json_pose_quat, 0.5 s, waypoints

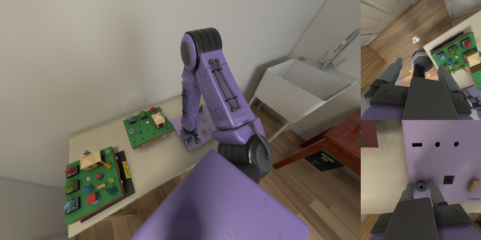R 319 -343 29, 0 0 -100, -11 -99 0, 44. L 400 390 342, 0 0 -100, 50 -87 0, 94. Base. Head -45 53. Camera 102 -53 718, 42 -43 -80, -71 -70 0
{"right": {"position": [0.319, -0.343, 0.029], "rotation": [0.001, -0.998, 0.057, 0.000], "gripper": 0.044}, "left": {"position": [0.400, 0.390, 0.342], "rotation": [0.001, -0.966, -0.257, -0.001], "gripper": 0.094}, "base": [0.000, 0.000, 0.000], "head": [-0.792, 0.924]}

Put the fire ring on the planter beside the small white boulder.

{"right": {"rotation": [-0.002, -0.999, 0.053, 0.000], "gripper": 0.000}, "left": {"rotation": [0.001, -0.966, -0.257, 0.000]}}
